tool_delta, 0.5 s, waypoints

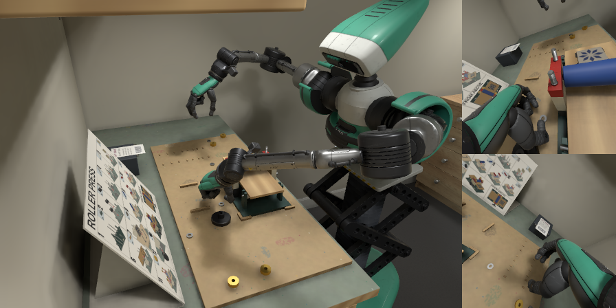R -100 432 1117, 1 100 0, -94 1 -35, 44, tips 15 17 125, 23 76 125, 6 76 125, -10 40 66, -21 39 60. L -25 578 790, 15 97 18, 77 0 -64, 16, tips 17 -25 107, 17 -68 108, 6 -44 75, -10 -40 66, -21 -39 60. Base. Camera 1415, 0 47 88, 100 -1 0

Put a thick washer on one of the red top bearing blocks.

R500500500500500500501t500500500i500500500r500500500l500500500 L494499525500500499501t500500500i500500500m500500500r500500501l500500500 B500500500
